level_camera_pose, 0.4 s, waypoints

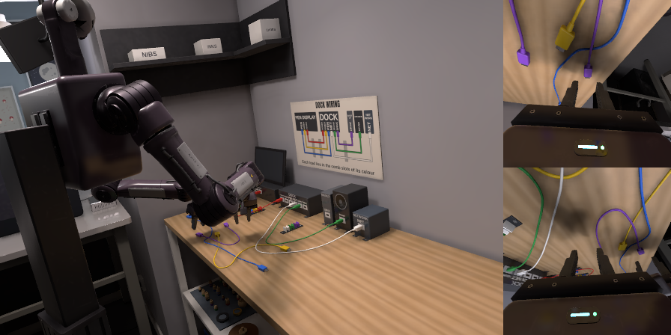R -109 477 1250, -10 87 49, -98 0 -19, 36. L -299 500 1325, -35 86 37, -73 0 -69, 34. Base. Camera 554, -3 22 98, 99 15 0
R473619562490587549402500481036 L425625581465586537427500431034 B500500500

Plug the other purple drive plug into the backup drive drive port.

L426634581464586536428500430034
